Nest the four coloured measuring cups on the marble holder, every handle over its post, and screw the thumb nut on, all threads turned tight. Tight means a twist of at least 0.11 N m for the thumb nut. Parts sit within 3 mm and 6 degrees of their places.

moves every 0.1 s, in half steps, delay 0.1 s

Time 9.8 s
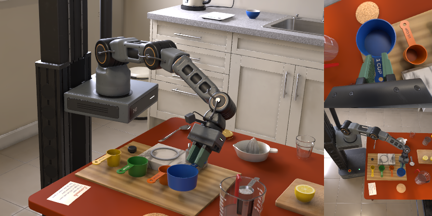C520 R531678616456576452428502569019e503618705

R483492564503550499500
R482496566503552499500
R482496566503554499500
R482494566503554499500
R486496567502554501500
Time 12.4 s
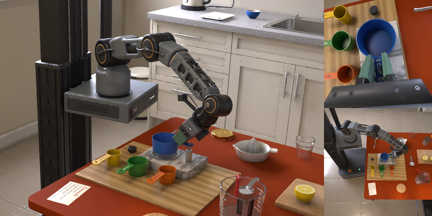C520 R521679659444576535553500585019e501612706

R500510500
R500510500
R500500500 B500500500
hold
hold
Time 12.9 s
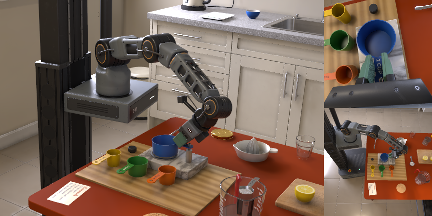C520 R521680659444576535553500585019e501613705

hold
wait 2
R500482500502500501500
R500470500501498503500
R500476500
hold
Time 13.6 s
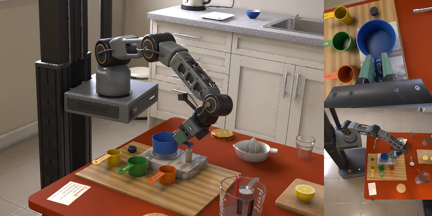C520 R521677659444575535553500585019e501612706

R500498500
hold
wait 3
R499500502
R499504504
R499508502
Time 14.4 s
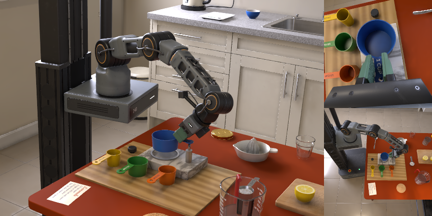C520 R521676659443575535553501585019e501611706

R500510500
R500510500
R500510500
R500512500
R500512500
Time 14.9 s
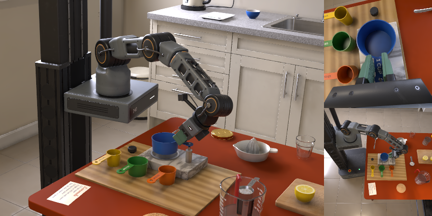C520 R521678660443575535553501585019e501612706

R500510500
R500510500
R500510500
R500510500
R500510500
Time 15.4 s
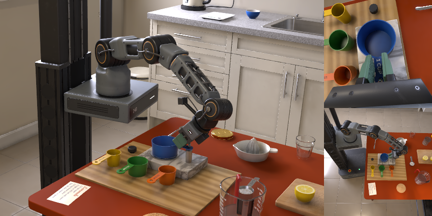C520 R521681660443575535553501585019e502614705

R500508500
R500504500
hold
hold
R499504502498500499533
hold
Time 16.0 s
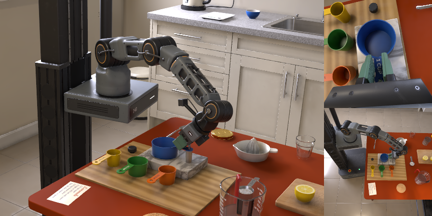C520 R521682660443574535553501585019e502615705

hold
hold
hold
hold
hold
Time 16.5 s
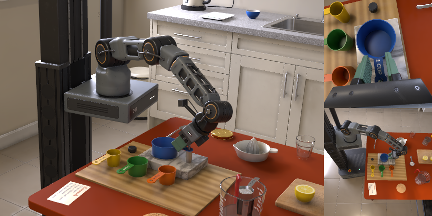C520 R521683660443575534553501585037e502615705

hold
hold
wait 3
R498492499500498500500
R497484497500496500500
R486476491497484503500
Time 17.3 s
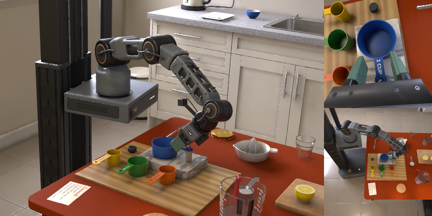C520 R520682660443575534552501586052e502614705

R475470482494472504500
R461470473492464505500
R449474465490458509500
R441480457491454512500
R437486456493452512500
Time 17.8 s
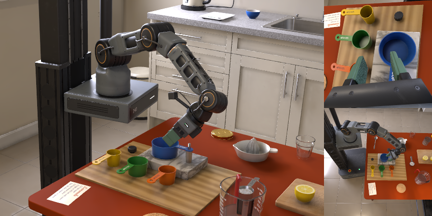C520 R511675653432573510524509597052e500603708

R434492453496450511500
R434496453496448511500
R434498453496446511500
R436500453496446511500
R440508455498448512500
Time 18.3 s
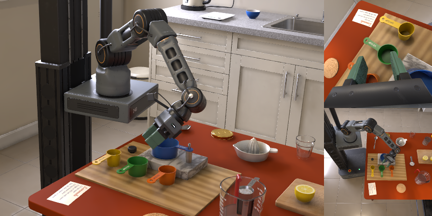C520 R493674641429565474476512596052e493592711

R445518459500448511500
R450532463504448508500
R457540465506448506500
R465544473508450507500
R476540478511452506500
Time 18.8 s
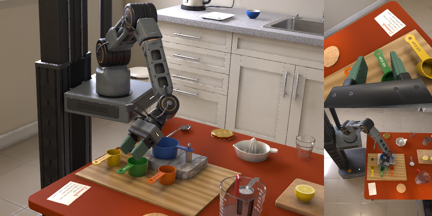C520 R480681630444561445434506575052e484587709

R488530487509458503500
R494520494508466503500
R499510497504480501500
hold
hold
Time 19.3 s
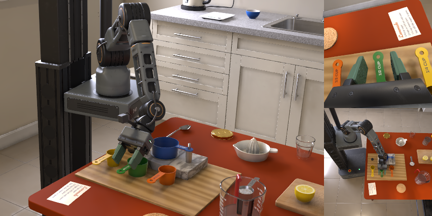C520 R478687628460564435415500552052e479587707

hold
R501510498501500498460
R501520498501498498460
R501518498500498500460
R500506500500498500460
R502500501500500500460
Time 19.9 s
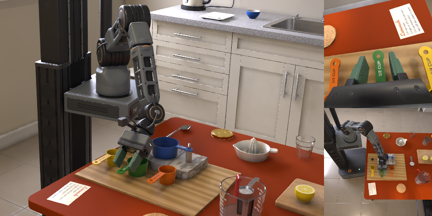C520 R478690628461564434414500552042e479589706

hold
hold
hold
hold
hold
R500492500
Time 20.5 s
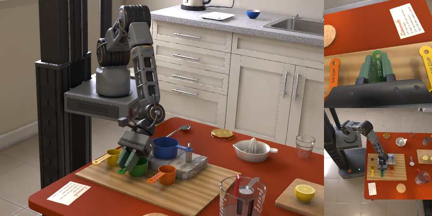C520 R478690628461564434414500552019e480589706

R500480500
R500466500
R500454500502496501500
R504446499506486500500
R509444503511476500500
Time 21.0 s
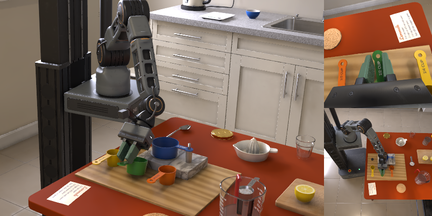C520 R478682628462565434413499549020e478584709

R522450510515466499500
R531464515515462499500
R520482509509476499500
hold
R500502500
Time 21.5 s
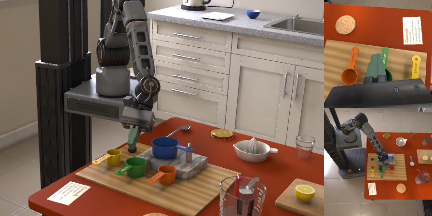C520 R483672630479572434404496526000e474575717

hold
R500500500500500500540
R496506499498506499540
R491514495496512501540
R486530491493518502540
R481542487493522502540
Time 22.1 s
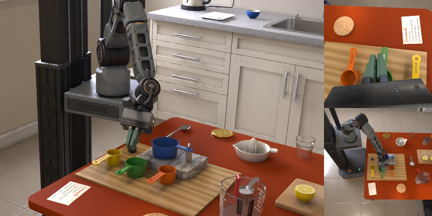C520 R482674630476571434405497530008e474576716

R479548488494522500536
R479546488491522501500
R484536490491520501500
R492524493491516501500
R495510496494508500500
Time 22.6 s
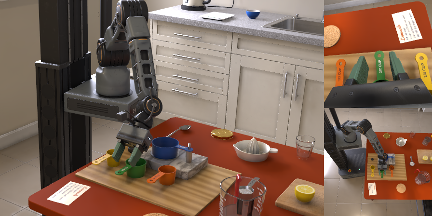C520 R477685627463566435413499549052e478586708

hold
hold
hold
R500512500500500500460
R499522502500498500460
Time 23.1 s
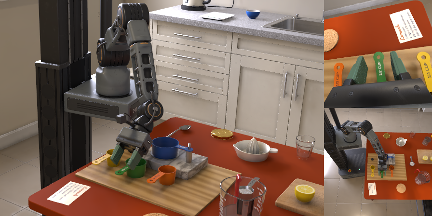C520 R477686626460564434414500552053e478587707

R501518503500498500460
R502506501
hold
R500500500500500500460
R498500499500500500463
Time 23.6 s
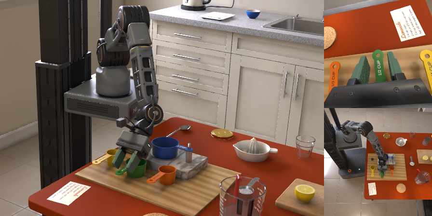C520 R477690626461564434414500551037e479589706

hold
R500500500
hold
hold
R500492500502498501500
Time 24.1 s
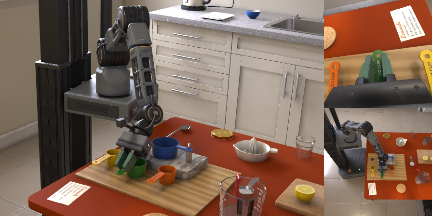C520 R477690626461564434414500551019e479589706

R501482498502496501500
R506468502506488500500
R511456504511478500500
R518440509513468498500
R527432514513460498500
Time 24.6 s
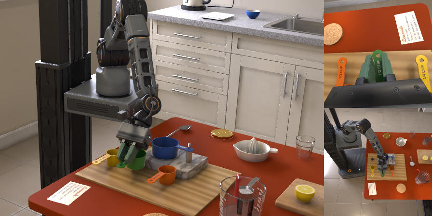C520 R478682627469568434408497540019e477584709

R536428519511454500500
R541430521509452499500
R548442526508450496500
R555456531508448496500
R565472538506444496500
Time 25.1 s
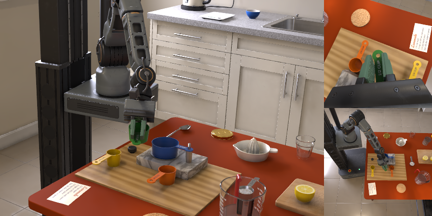C520 R489665633499574433400497498019e471570723

R574486544505442493500
R578496548503444492500
R580502550498444493500
R580506550495446492500
R578508548493446491500
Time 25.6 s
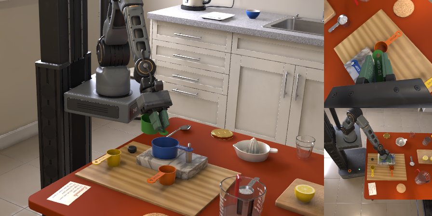C520 R509662645536574443414502449019e470566730

R573516546493450491500
R565524543490454492500
R550532533490460492500
R532538522489468494500
R517542511493480495500
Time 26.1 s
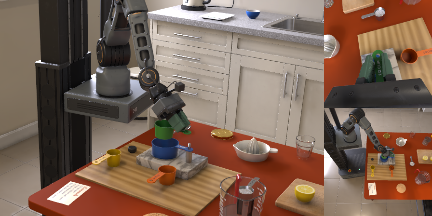C520 R525667655562566458443501418019e473568727

R507538505
R502528501
R500518500
hold
hold
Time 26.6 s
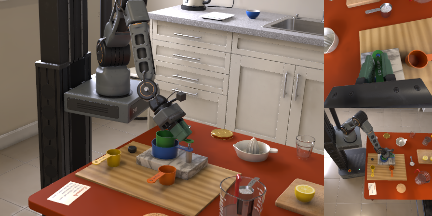C520 R527674656565564460447500415019e475573721

hold
R499502502
R501508504502500501500
R501510504504500501500
R501510503
R500510500
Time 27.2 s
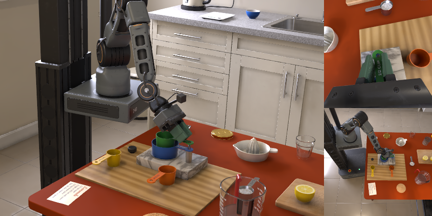C520 R527676657565565461447501415019e476573720

R500512500
R500512500
R500510500
R500510500
R500510500
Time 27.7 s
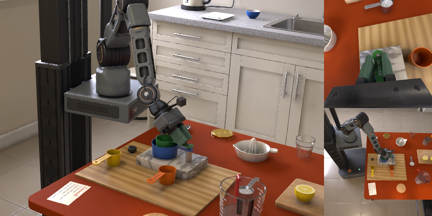C520 R527679657565565461447501415019e477575718

R500510500
R500510500
R500510500
R500500500
hold
